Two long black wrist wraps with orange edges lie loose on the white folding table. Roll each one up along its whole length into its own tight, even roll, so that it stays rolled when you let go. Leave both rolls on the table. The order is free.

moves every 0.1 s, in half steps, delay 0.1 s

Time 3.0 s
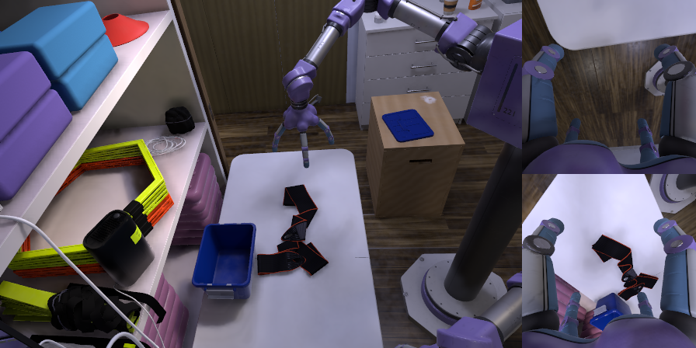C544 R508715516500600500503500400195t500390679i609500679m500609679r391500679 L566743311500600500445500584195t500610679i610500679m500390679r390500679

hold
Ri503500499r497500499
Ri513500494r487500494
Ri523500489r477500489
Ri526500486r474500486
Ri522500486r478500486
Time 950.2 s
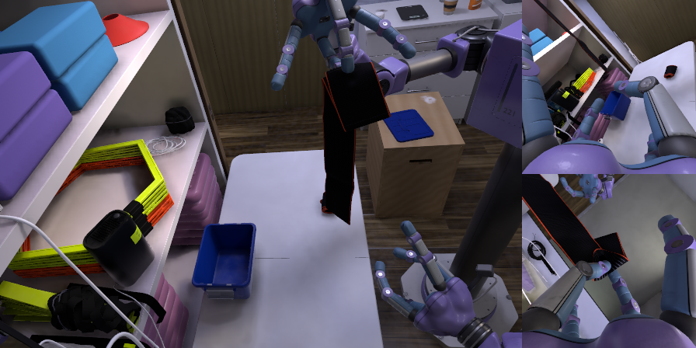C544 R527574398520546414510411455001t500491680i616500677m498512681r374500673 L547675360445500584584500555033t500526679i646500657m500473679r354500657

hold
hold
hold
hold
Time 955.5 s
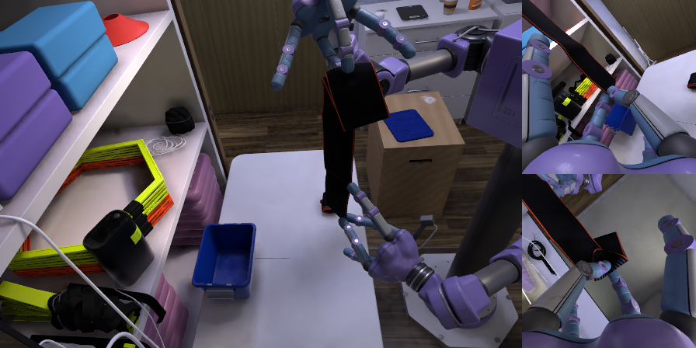C544 R527574398520546414510411455001t500491680i616500677m498512681r374500673 L528671386438497579579500562000t500509681i627500672m499492683r371500669

Li495500502r507500504
Li497500502
Li497500501r505500503
Li497500501r505500503
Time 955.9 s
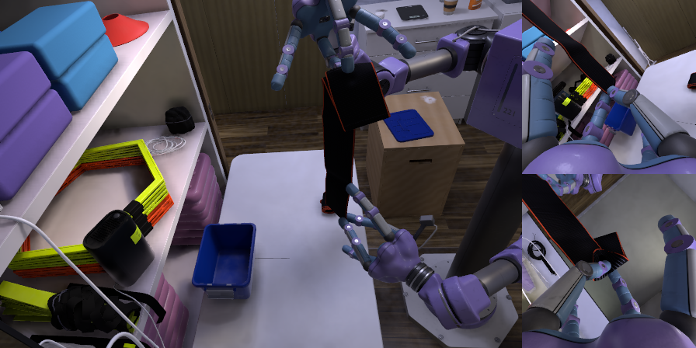C544 R527574398520546414510411455001t500491680i616500677m498512681r374500673 L528671386438497579579500562000t500509681i622500675m499492683r378500673

Li499500500
Lt500494495i507500496m501510495r495500498
Lt500505497i517500490m501494500r481500489
Lt500512498i521500486m501489496r476500485
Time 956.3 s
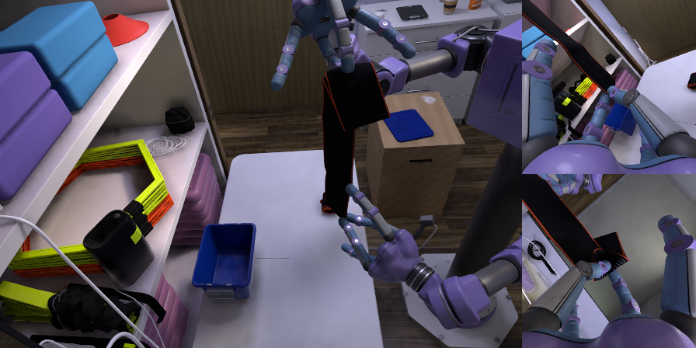C544 R527574398520546414510411455001t500491680i616500677m498512681r374500673 L528671386438497579579500562000t500509681i620500675m499492683r383500676

Lt500515500m501484497r478500484
Lt500510500i512500490m500479500
Lm500490500
Lt500499499m500497499
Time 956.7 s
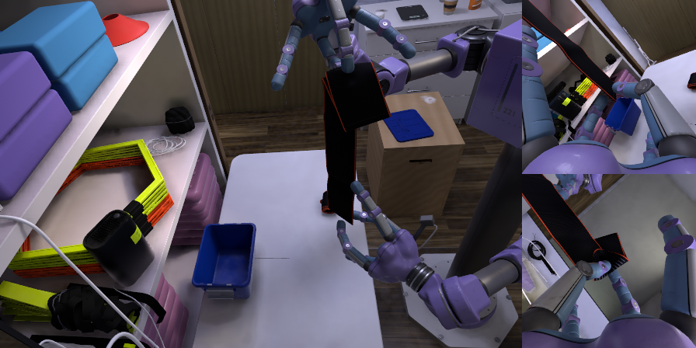C544 R527574398520546414510411455001t500491680i616500677m498512681r374500673 L528671386438497579579500562024t500524680i642500661m500480679r357500660

Lm500502499
hold
hold
L500500500502500502500
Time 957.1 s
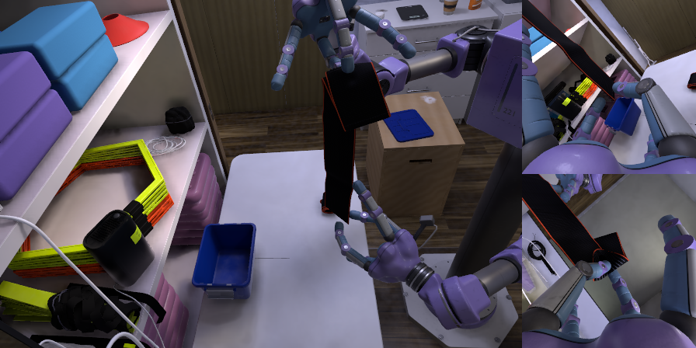C544 R527574398520546414510411455001t500491680i616500677m498512681r374500673 L528671386438497579579500562027t500523679i646500657m500477679r354500657

L500502500506500506500
L500502500508500505500
L500502500508500505500
L500502502506500506500
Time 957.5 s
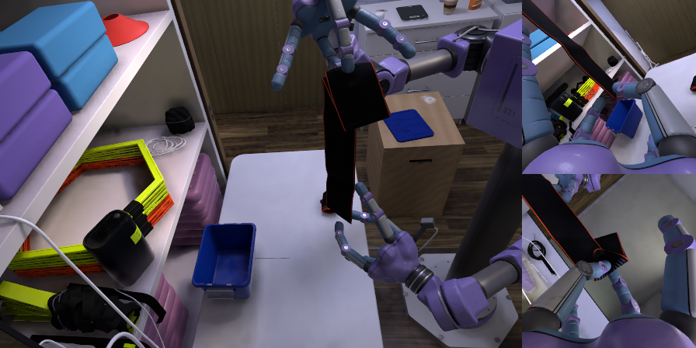C544 R527574398520546414510411455001t500491680i616500677m498512681r374500673 L528671386439493579579500562026t500523679i646500657m500477679r354500657

L500504502506498506500
L500502500506498506500
L500502500506500506500
hold
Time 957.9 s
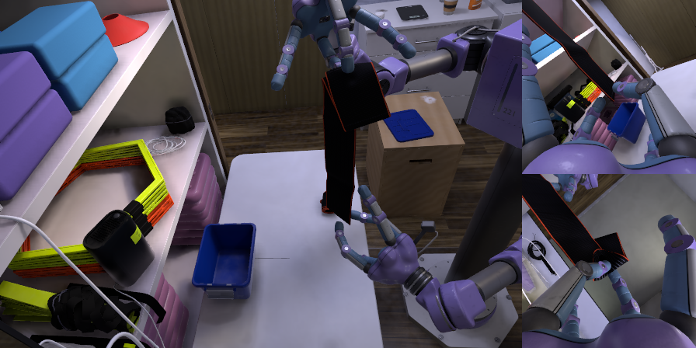C544 R527574398520546414510411455001t500491680i616500677m498512681r374500673 L528671386438486577578500562026t500523679i646500657m500477679r354500657

L500502500502500502500
hold
L500500500
hold
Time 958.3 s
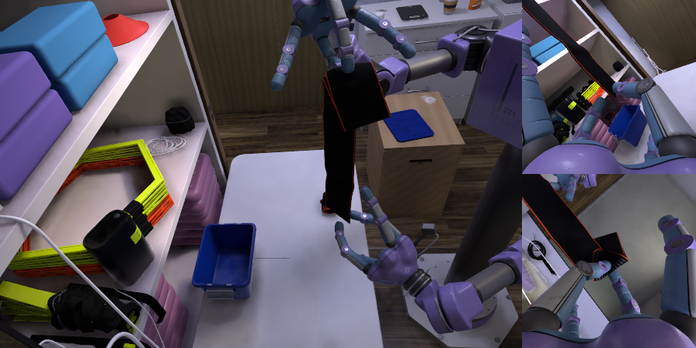C544 R527574398520546414510411455001t500491680i616500677m498512681r374500673 L528671386439483577578500562026t500523679i646500657m500477679r354500657

hold
hold
hold
hold
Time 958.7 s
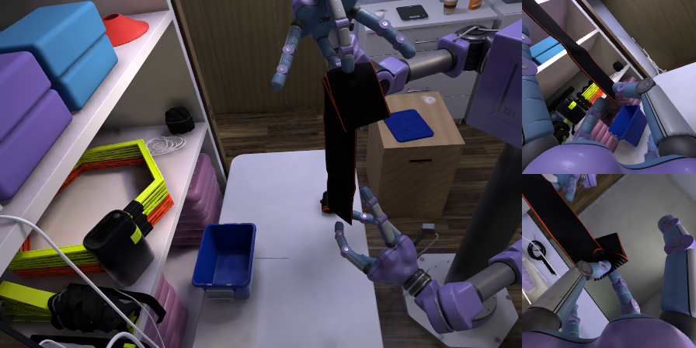C544 R527574398520546414510411455001t500491680i616500677m498512681r374500673 L528671386439483577578500562026t500523679i646500657m500477679r354500657

hold
hold
L498498504t500495500m500505500
L497498508m500506500
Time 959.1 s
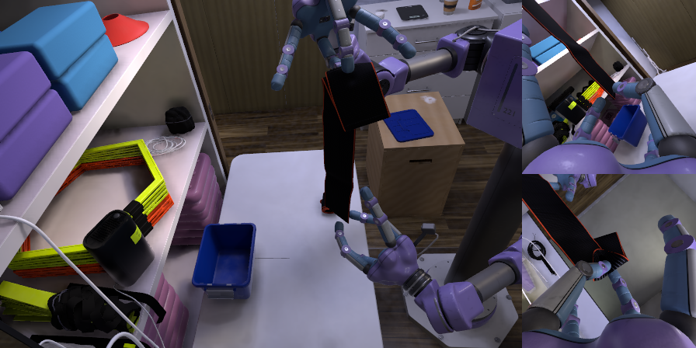C544 R527574398520546414510411455001t500491680i616500677m498512681r374500673 L528671386439483577578500562026t500523679i646500657m500477679r354500657

L497498508t500495500m500506500
L498500506t500495500m500506500
Lt500495500m500506500
Lt500495500m500506499
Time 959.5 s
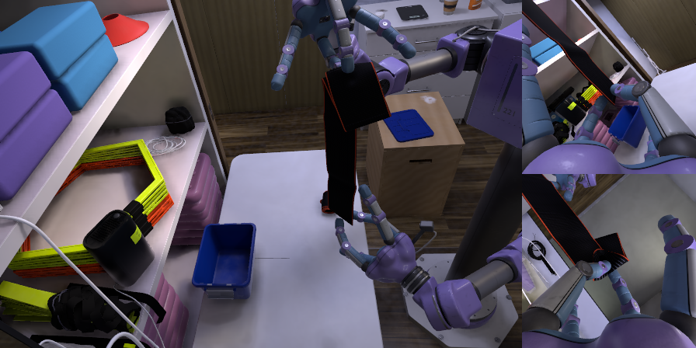C544 R527574398520546414510411455001t500491680i616500677m498512681r374500673 L527671388439483577578500562014t500517679i646500657m500483680r354500657

Lt500495500m500507499
Lt500495500m500506500
Lt500495500m500505500
Lt500497499m500503498
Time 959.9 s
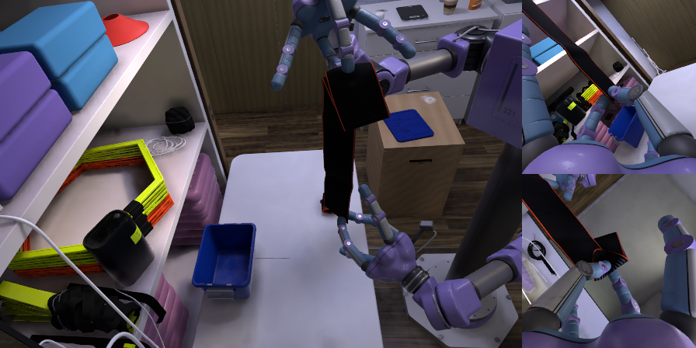C544 R527574398520546414510411455001t500491680i616500677m498512681r374500673 L527671388439483577578500562001t500511679i646500657m500490679r354500657

Lt500493496i497500503m500510495r503500503
Lt500489494i494500505m500514492r507500506
Li492500506r508500506
Li492500506r508500506
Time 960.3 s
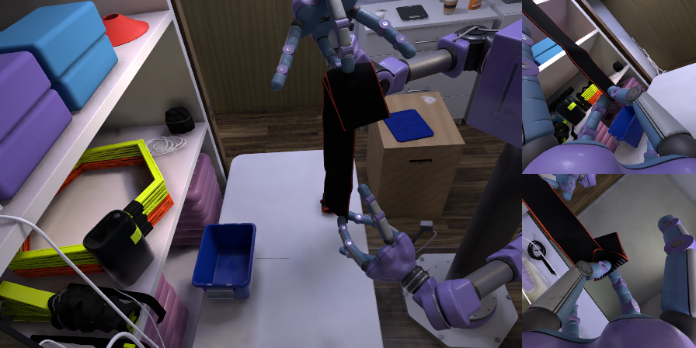C544 R527574398520546414510411455001t500491680i616500677m498512681r374500673 L527671388439483577578500562000t500510680i643500660m500491680r357500660

Li492500506r508500506
Li492500505r508500505
Li492500505r508500505
R500506504498500500500 Li492500505r508500505
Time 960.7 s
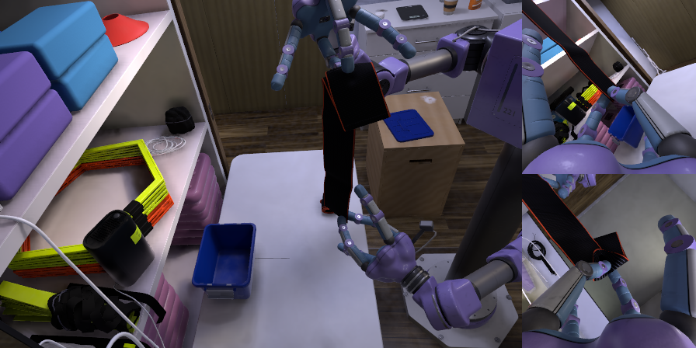C544 R527574398520546414510411455001t500491680i616500677m498512681r374500673 L527671388439483577578500562000t500510680i633500667m500491680r367500667

R501516512492498499500 Li493500504r508500505
R502530522486496495500 Li493500504r508500504
R503544532477494494500 L498498500i493500504r508500504
R505560538475492494500 L500492498494500506500i494500503r507500504
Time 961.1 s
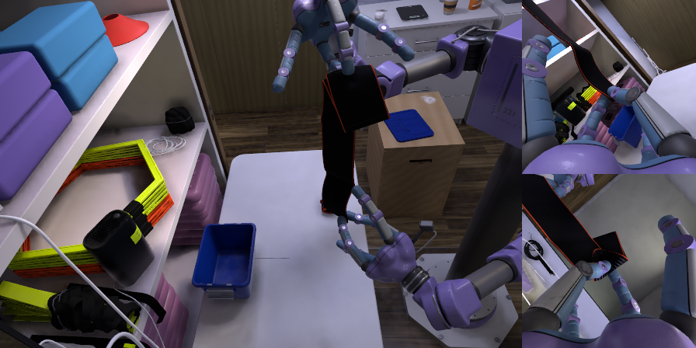C544 R527577400522541412510409460001t500491680i616500677m498512681r374500673 L527671388439483577578500562000t500510680i624500672m500491680r377500673

R507576544477490494500 L500486498487498515500i494500503r505500503
R509588543485488493500 L500480496478496524500i495500503r504500502
R509596541492488497500 L502474496467494535500
R509600535496488498500 L504470496455494546500
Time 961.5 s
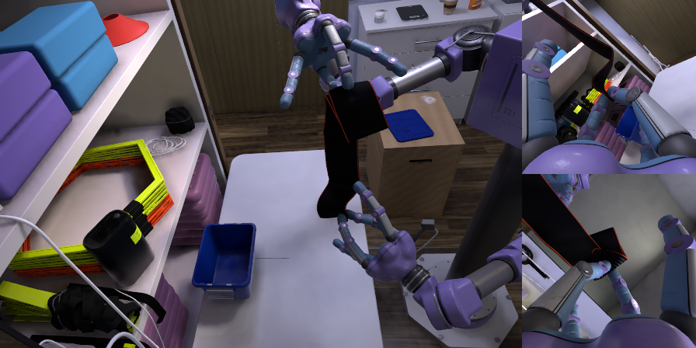C544 R529589408527528408508404474001t500491679i616500677m498512681r374500673 L527669387439484578577510562000t500510680i618500675m500491680r383500676

R509604533498486498500 L504468496448494552500
R508608529500486498500 L504464496441494561500
R508612525500488498500 L504464498435494569500
R508614521500488498500 L506462498432496576500
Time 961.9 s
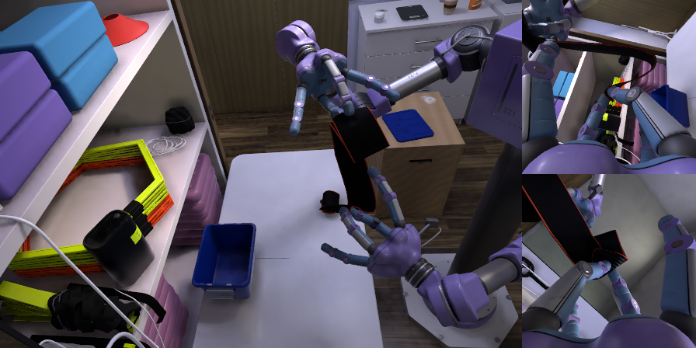C544 R531611415534524409509403477001t500491679i616500677m498512681r374500673 L528663387440489580563555554000t500510680i616500677m500491680r385500677

R505616518498488500500 L506462500428498578500
R507616513498488500500 L506462500426500582500
R507618511500488498500 L508466499424502584500
R505620510500490498500 L508468499426504584500
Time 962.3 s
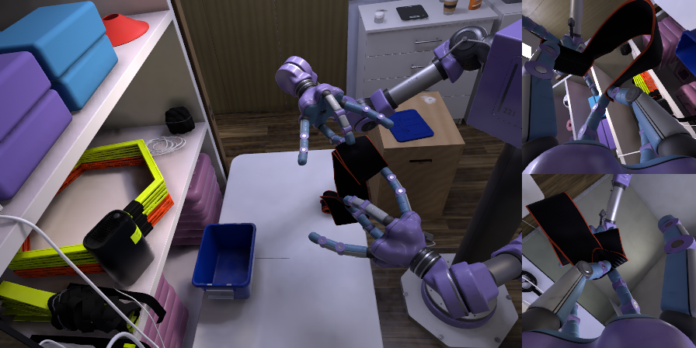C544 R533638420543522412510403480001t500491679i616500677m498512681r374500673 L529654386442499582508599507000t500510680i616500677m500491680r385500677

R504620506500490500500 L508472499428508582500
R504618504500490500500 L506474500430510580500
R502618502502488502500 L504478498434510575500
R502618500504490504500 L504482498441510571500
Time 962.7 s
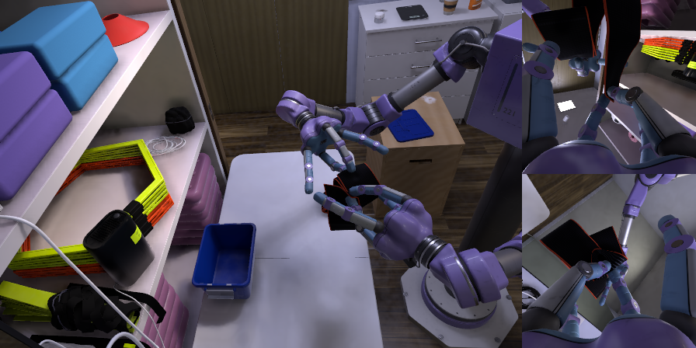C544 R534660421548522415511402481001t500491679i616500677m497512681r374500673 L531649386444507583456582464000t500510680i616500677m500491680r385500677

R502616498508494503500 L504486498447512564500
R500612496510498505500 L504488498454512554500
R498610494511498507500 L502492498461510545500
R496606494509500507500 L500496500473506534500
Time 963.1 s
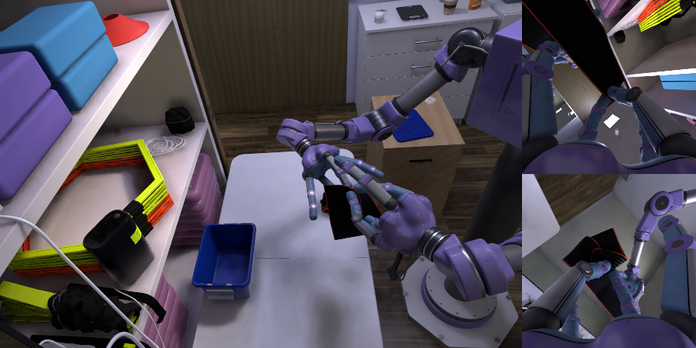C544 R535688421553526419514403478001t500491679i616500677m497512681r374500673 L532645386446515583421524444000t500509680i616500677m500491680r385500677

R493604492508500505500 L500498500482504522500
R493600492510500505500 L500500500491502511500
R491596491511500507500
R489584491511502507500 L500500500500500500500
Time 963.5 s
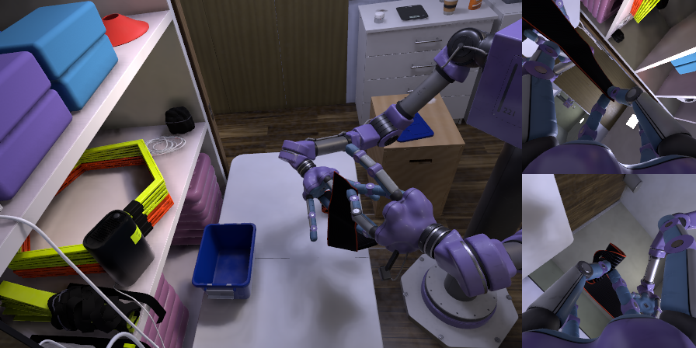C544 R533711420552533421518405473001t500491680i616500677m497512681r374500673 L532645386446518582417501445000t500509680i616500677m500491680r385500677

R489568493508502505500
R491552493506500504500
R494536494504500504500
R496522498
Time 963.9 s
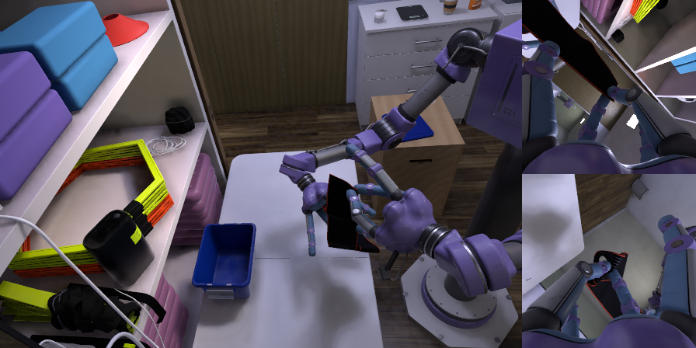C544 R531726418551538423521408468001t500491680i616500677m498512681r374500673 L532645386446518582417500445000t500509680i616500677m500491680r385500677

R498510500502502502500
hold
hold
hold
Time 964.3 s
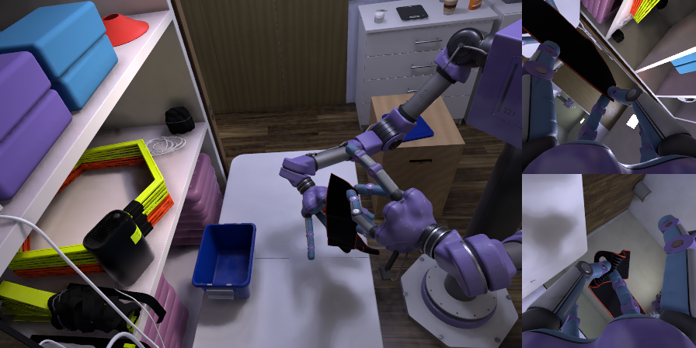C544 R531729418550540423522408466001t500491680i616500677m498512681r374500673 L532645386446518582417501445000t500509680i616500677m500491680r385500677

hold
hold
hold
hold
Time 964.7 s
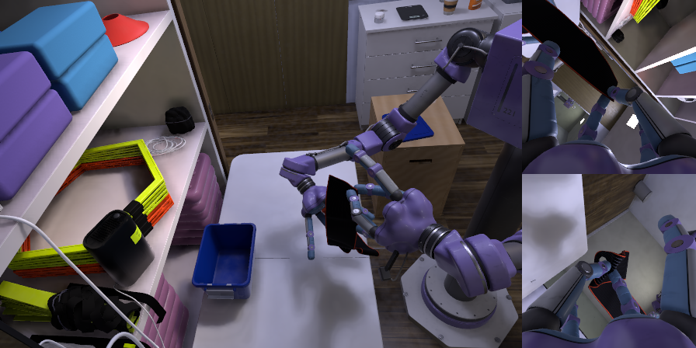C544 R531729418550540423522409466001t500491680i616500677m498512681r374500673 L532645386446518582417501445000t500509680i616500677m500491680r385500677

hold
hold
hold
hold
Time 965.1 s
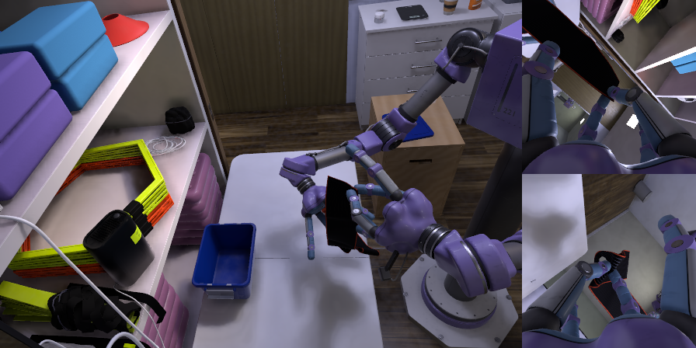C544 R531729418550540423522408466001t500491680i616500677m498512681r374500673 L532645386446518582417501445000t500509680i616500677m500491680r385500677

hold
hold
hold
hold
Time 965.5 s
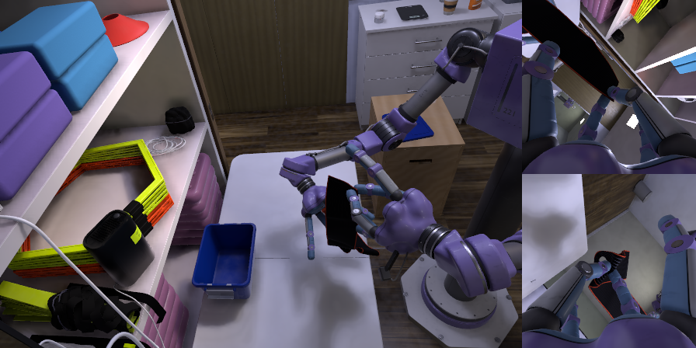C544 R531729418550540423522408466001t500491680i616500677m498512681r374500673 L532645386446518582417501445000t500509680i616500677m500491680r385500677

hold
hold
hold
hold
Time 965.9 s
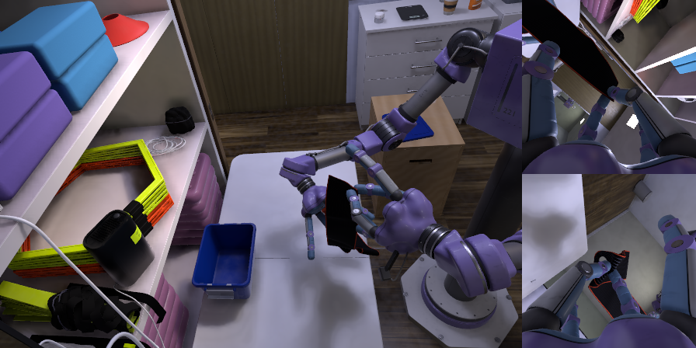C544 R531729418550540423522408466001t500491680i616500677m498512681r374500673 L532645386446518582417501445000t500509680i616500677m500491680r385500677

hold
hold
hold
hold
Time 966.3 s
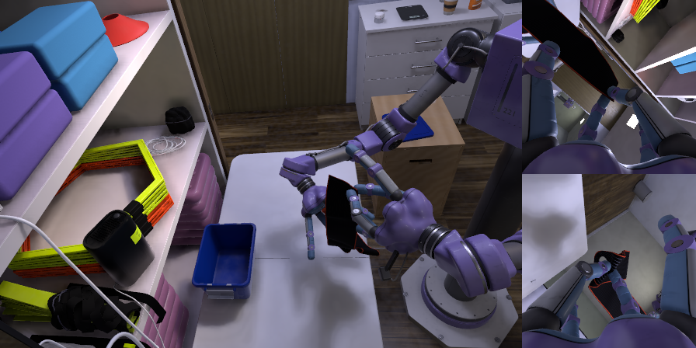C544 R531729418550540423522408466001t500491680i616500677m498512681r374500673 L532645386446518582417501445000t500509680i616500677m500491680r385500677

hold
hold
hold
hold
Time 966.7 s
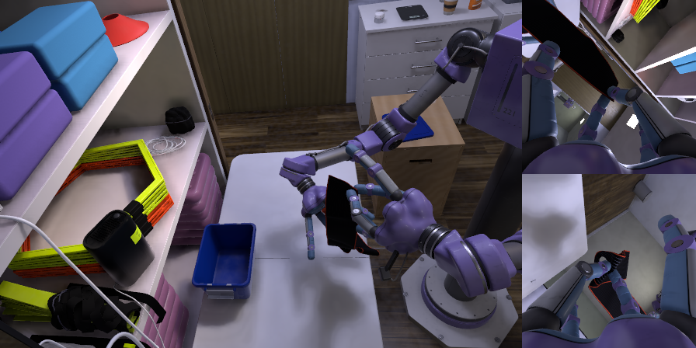C544 R531729418550540423522408466001t500491680i616500677m498512681r374500673 L532645386446518582417501445000t500509680i616500677m500491680r385500677

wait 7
Rt500509495i501500499m502484491r496500497
Rt500500497i512500494m502494494r490500493
Rt500488499i517500491m502507497r483500487
Rt500484500i522500486m502514499r484500488
Rt500484500i518500488m502516500r490500492
Rt500492500i515500489m501510501
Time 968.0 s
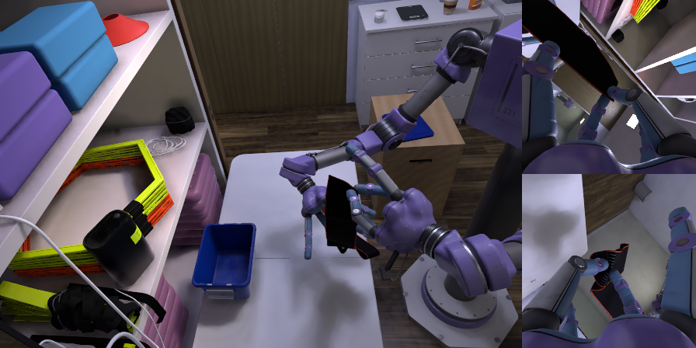C544 R531729418550540423522408466015t500482678i631500669m499516678r363500665 L532645386446518582417501445000t500509680i616500677m500491680r385500677

Rr495500495
hold
Rt500501500
Ri502500498
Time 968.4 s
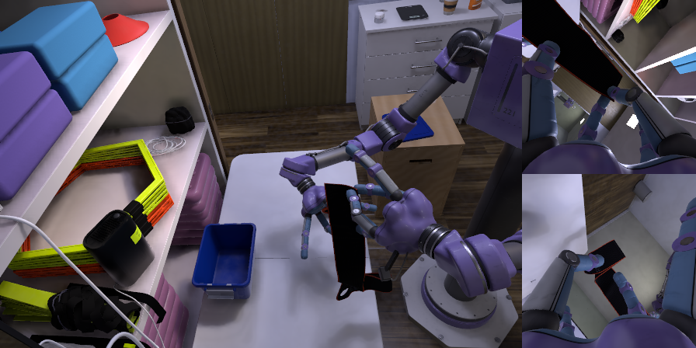C544 R531729418550540423522408466033t500473679i644500659m500526679r356500659 L532645386446518582417501445000t500509680i616500677m500491680r385500677

hold
hold
hold
R498500504
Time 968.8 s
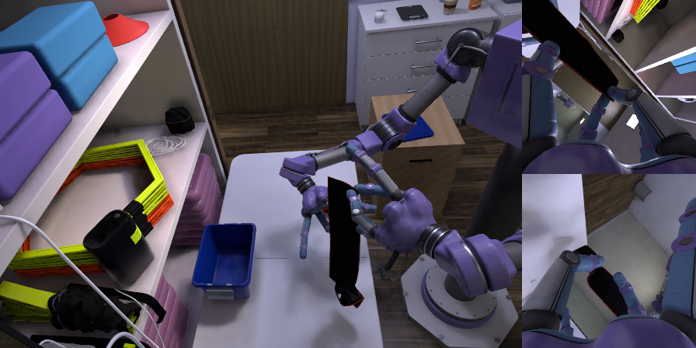C544 R531729418550540423522408466032t500475678i644500659m500526679r354500658 L532645386446518582417501445000t500509680i616500677m500491680r385500677

R493498511i503500497
R487498519
R482494527
R477490536
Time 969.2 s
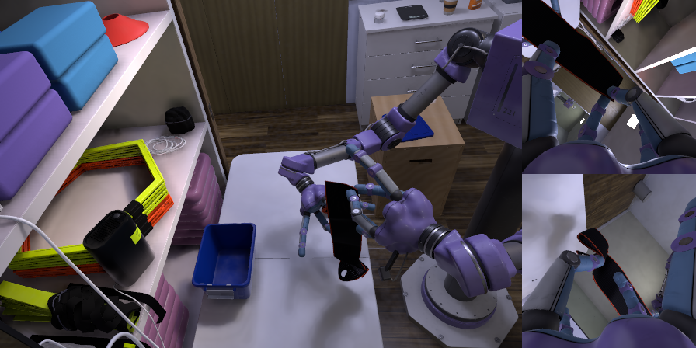C544 R529729420550540423522408466032t500475678i644500660m500526679r354500657 L532645386446518582417501445000t500509680i616500677m500491680r385500677

R473486538
R475484536
R482486527
R491492515
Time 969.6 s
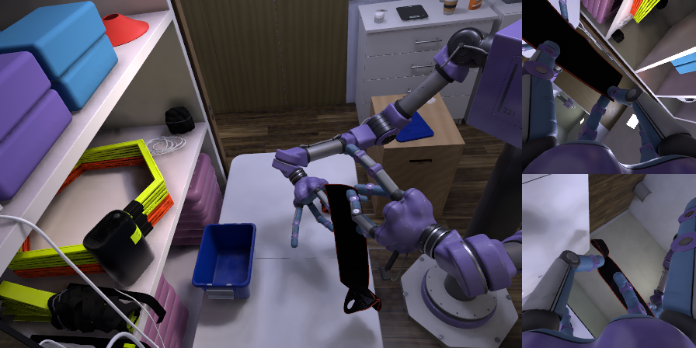C544 R524726427550540423522408466032t500475678i644500660m500526679r354500657 L532645385446518582417501445000t500509680i616500677m500491680r385500677

hold
hold
hold
hold
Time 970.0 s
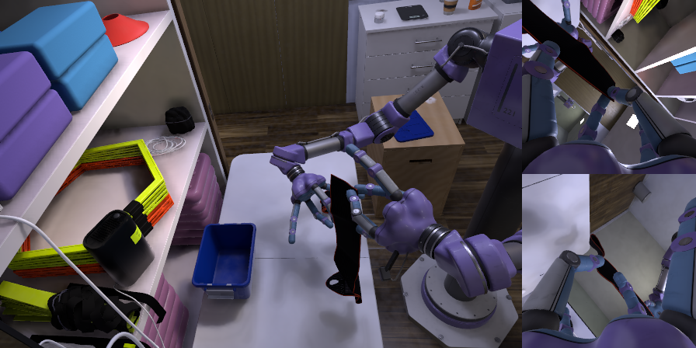C544 R523725429550540423522409466032t500475678i644500660m500526679r354500657 L532645385446518582417501445000t500509680i616500677m500491680r385500677

hold
hold
hold
hold
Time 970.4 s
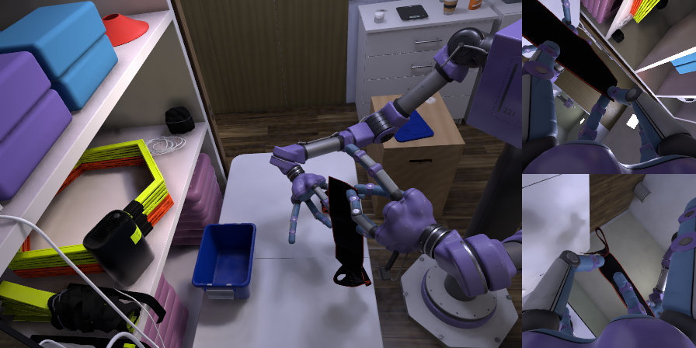C544 R523725429550540423522408466032t500475678i644500660m500526679r354500657 L532645386446518582417501445000t500509680i616500677m500491680r385500677

hold
hold
hold
hold
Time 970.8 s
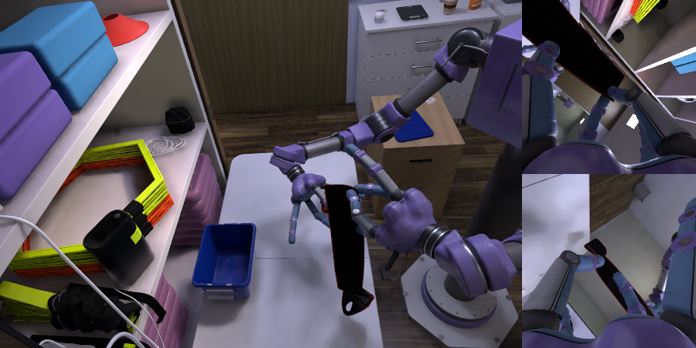C544 R523725429550540423522408466032t500474678i644500660m500526679r354500657 L532645386446518582417501445000t500509680i616500677m500491680r385500677

hold
hold
hold
hold
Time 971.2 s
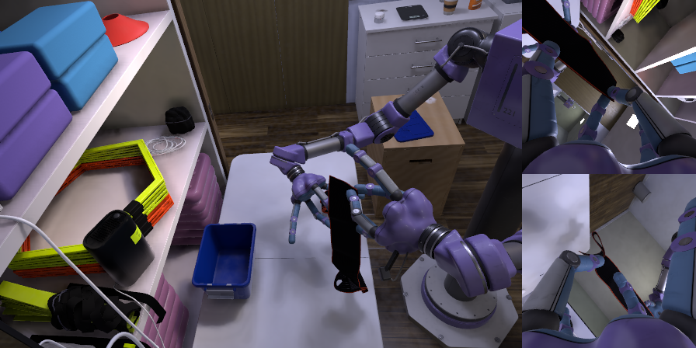C544 R523725429550540423522408466032t500475678i644500660m500526679r354500657 L532645386446518582417501445000t500509680i616500677m500491680r385500677

hold
hold
hold
hold
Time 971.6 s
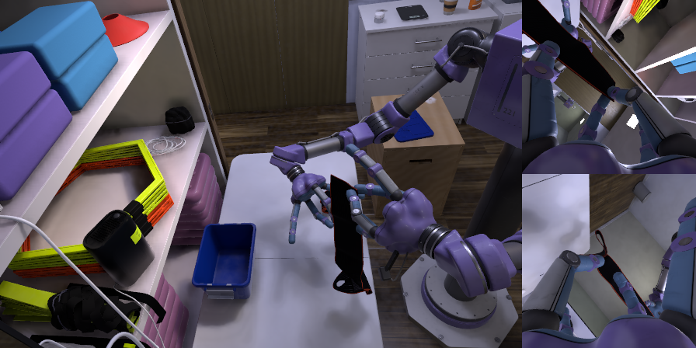C544 R523725429550540423522408466032t500475678i644500660m500526679r354500657 L532645386446518582417501445000t500509680i616500677m500491680r385500677

hold
hold
hold
hold
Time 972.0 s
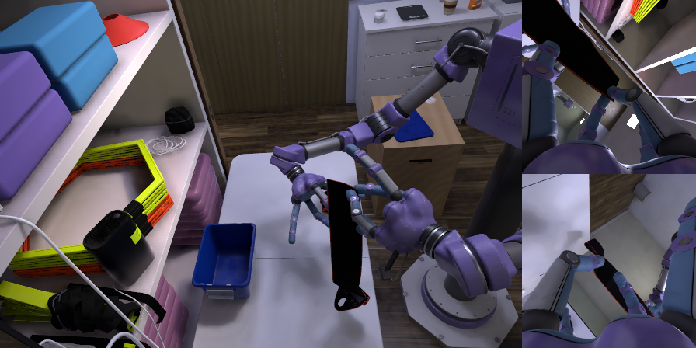C544 R523725429550540423522408466032t500475678i644500660m500526679r354500657 L532645386446518582417501445000t500509680i616500677m500491680r385500677

hold
hold
hold
hold
